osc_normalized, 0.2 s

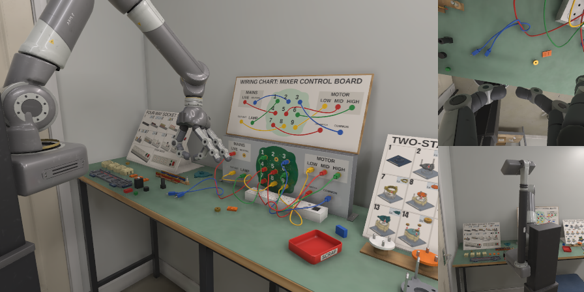R 416 -260 164, -18 -3 -98, -15 -99 5, 16, tips 0 -21 158, 30 125 157, 0 19 160, -30 124 157. Base. Camera -404 -715 416, 90 39 -22, 39 -92 -1

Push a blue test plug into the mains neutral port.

[0.046, 0.092, -0.061, -0.004, 0.002, -0.225, 0.79, 0.000, 0.000, 0.000, 0.000, 0.000, 0.000, 0.000, 0.000, 0.000, 0.000, 0.000, 0.000, 0.000, 0.000, 0.000]
